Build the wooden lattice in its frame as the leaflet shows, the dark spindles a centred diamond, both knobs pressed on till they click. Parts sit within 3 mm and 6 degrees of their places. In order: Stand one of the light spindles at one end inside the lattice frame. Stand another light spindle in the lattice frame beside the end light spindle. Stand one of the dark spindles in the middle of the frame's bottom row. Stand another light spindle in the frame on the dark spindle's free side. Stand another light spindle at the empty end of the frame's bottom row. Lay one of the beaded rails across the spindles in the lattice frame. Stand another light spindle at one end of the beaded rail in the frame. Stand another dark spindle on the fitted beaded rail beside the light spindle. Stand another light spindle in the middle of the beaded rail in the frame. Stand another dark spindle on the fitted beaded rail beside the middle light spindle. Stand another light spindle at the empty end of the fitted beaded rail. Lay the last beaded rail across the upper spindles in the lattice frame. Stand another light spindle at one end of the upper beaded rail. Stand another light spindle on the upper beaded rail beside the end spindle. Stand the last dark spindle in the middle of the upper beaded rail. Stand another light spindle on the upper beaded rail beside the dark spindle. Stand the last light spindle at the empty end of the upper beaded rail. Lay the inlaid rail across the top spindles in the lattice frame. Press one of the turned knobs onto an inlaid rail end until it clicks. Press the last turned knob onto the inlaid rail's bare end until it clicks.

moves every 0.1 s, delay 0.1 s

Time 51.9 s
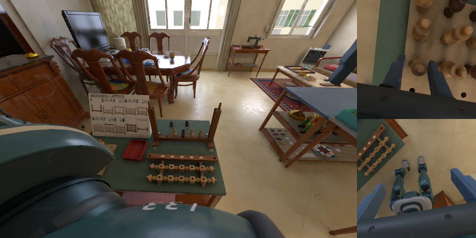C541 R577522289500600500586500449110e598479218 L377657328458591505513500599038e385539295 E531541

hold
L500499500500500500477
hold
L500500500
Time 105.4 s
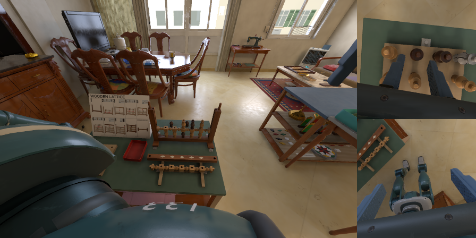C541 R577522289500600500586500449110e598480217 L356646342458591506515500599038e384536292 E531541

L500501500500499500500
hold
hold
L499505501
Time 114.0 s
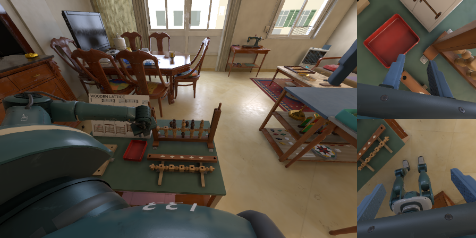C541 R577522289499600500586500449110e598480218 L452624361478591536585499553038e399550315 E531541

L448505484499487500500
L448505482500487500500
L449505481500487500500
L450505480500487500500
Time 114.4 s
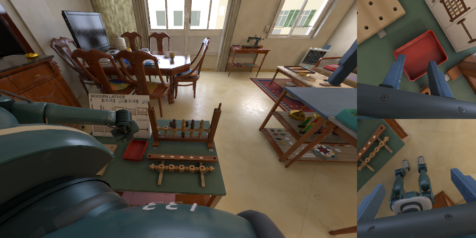C541 R577522289499600500586500449110e598480218 L429626353471591531573500568038e389542303 E531541

L450505480500487500500
L450505479500487500500e489482473
L449505480500487500500e490486472
L450505480500487500500e493485476
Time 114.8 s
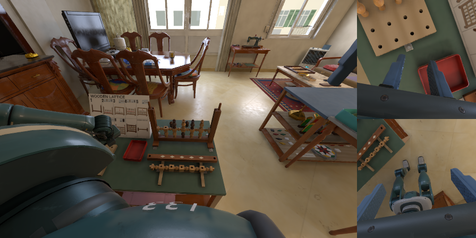C541 R577522289499600500586500449110e598480218 L408629345466591525559500581038e383534291 E531541

L450505479500487500500e495484478
L450505479500487501500
L451507479500486501500
L451511480500486500500
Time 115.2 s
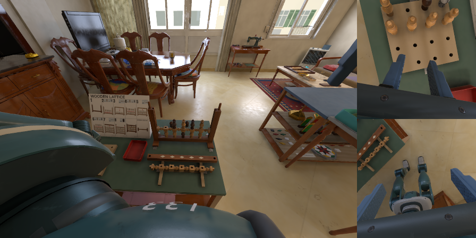C541 R577522289499600500586500449110e598480218 L386631336461590518542500591038e381527282 E531541

L458520483500485500500
L468532486500484500500
L481536491500486500500
L491530496500490500500
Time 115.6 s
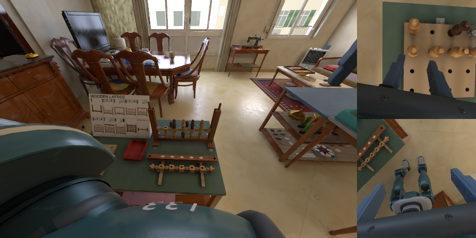C541 R577522289499600500586500449110e598480218 L370642329459591509520500598038e381528282 E531541

L498518499500495500500
L500507500500498500500
hold
L501500500
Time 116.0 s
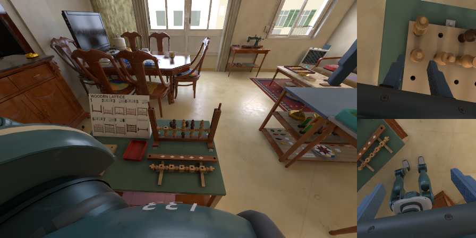C541 R577522289499600500586500449110e598480218 L368649328458591506513500599038e382533289 E531541

hold
L499502500
L497507500
L494513501
L492519501
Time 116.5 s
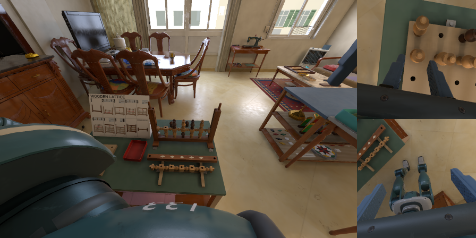C541 R577522289500600500586500449110e598480218 L368650328458591506513500599038e382534290 E531541

L491519501
L493515501
L495509501
L498504500
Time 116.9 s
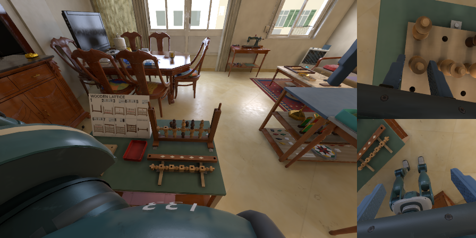C541 R577522289500600500586500449110e598480218 L365657329458591506513500599038e384538295 E531541

hold
hold
L500500500500500500477
hold
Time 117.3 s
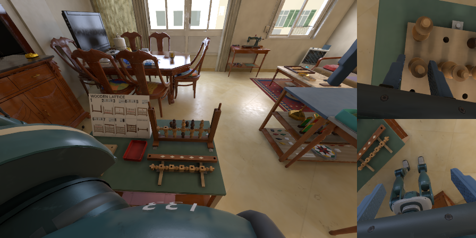C541 R577522289500600500586500449110e598480218 L364658329458591506513500599037e385539296 E531541

hold
hold
hold
hold
L500495500
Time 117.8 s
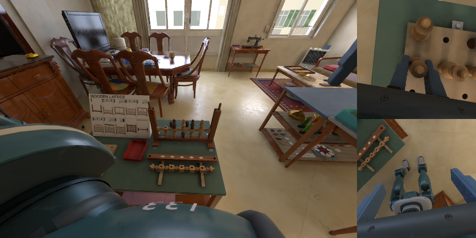C541 R577522289500600500586500449110e598480218 L364658329458591506513500599025e385539296 E531541

L501487500
L501474500500502500500e492485480
L502461501500505500500e489477467
L510454504500508500500
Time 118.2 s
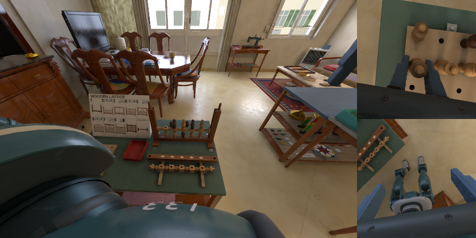C541 R577522289500600500586500449110e598480218 L364653329458591506514500599025e383535291 E531541

L521456508500512500500
L532465513499513500500
L541477517499513500500
L547488519500512500500
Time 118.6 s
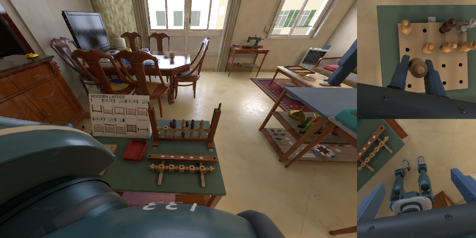C541 R577522289500600500586500449110e598480218 L375633333460591513531500595025e380526280 E531541

L550495520500512500500e501512513
L551497520500511500500e502516517
L551497520500511500500
L551498519500511500500
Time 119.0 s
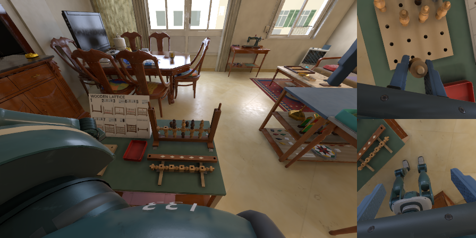C541 R577522289500600500586500449110e598480218 L396631341463591520547500588025e381530284 E531541

L551498519500511500500
L551497519500510500500
L551497520500510500500
L550497520500511500500
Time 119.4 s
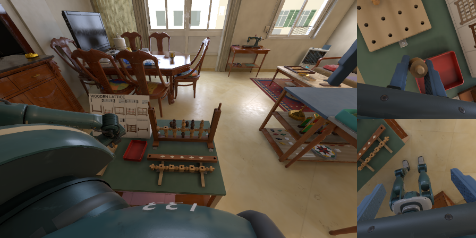C541 R577522289500600500586500449110e598480218 L418629350466591525560500580025e385537296 E531541

L550497519500511500500
L551496518500511500500
L551496518500511500500
L551495518501511500500
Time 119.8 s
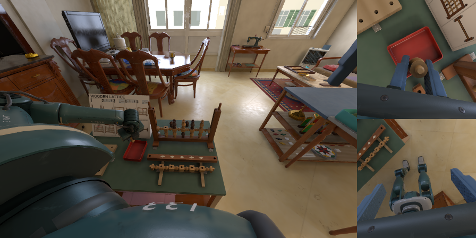C541 R577522289500600500586500449110e598480218 L440628358471591530573501569025e393546308 E531541

L551494517501511499500e527514526
L551493516500511500500e531510527
L551491515500511500500e532509525
L551490515500511500500e532510522
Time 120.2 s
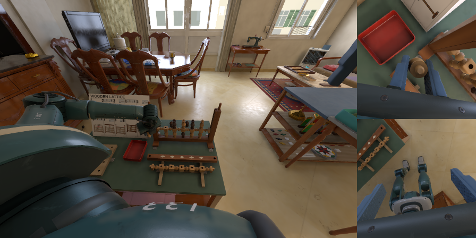C541 R577522289500600500586500449110e598480218 L462625365476590535583500556025e405553320 E531541

L550490517500512500500
L541494524500513500500
L525502536500514499500
L510507539500512499500
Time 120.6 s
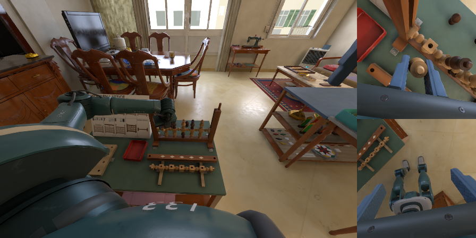C541 R577522289500600500586500449110e598480218 L481621374483591539592501540025e418556329 E531541

L499508530500508499500
L495506518501505500500
hold
hold
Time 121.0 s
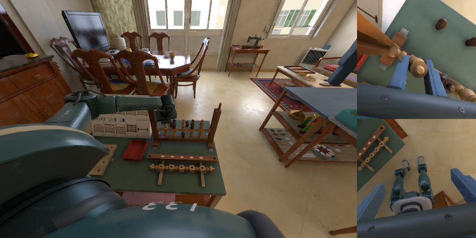C541 R577522289500600500586500449110e598480218 L481624385487590541596500530025e422557330 E531541

hold
L499501500
L499504500
L499506500
L500506500
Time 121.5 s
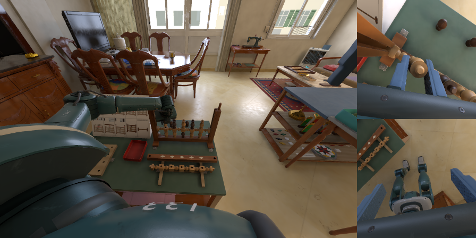C541 R577522289500600500586500449110e598480218 L481625385487590541596500530025e421557330 E531541

L501505500
L500506500
L500506500
L500506500
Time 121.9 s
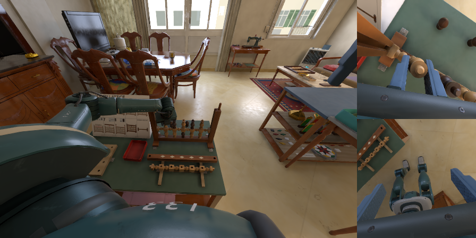C541 R577522289500600500586500449110e598480218 L481627385487590541596500530025e422558330 E531541

L500505500
hold
hold
L500502500499500500500
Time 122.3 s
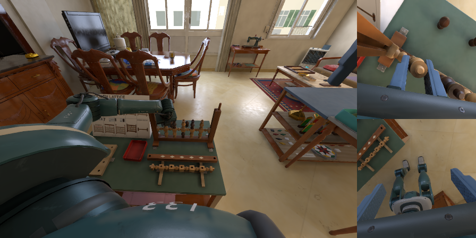C541 R577522289500600500586500449110e598480218 L481629385487590541595500530025e422559330 E531541

hold
hold
hold
L500500500
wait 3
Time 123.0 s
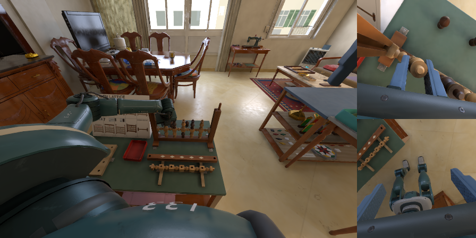C541 R577522289500600500586500449110e598480218 L481629385487591540595500530025e422559330 E531541

L500500500500500500513
hold
hold
hold
L500500499500499500500
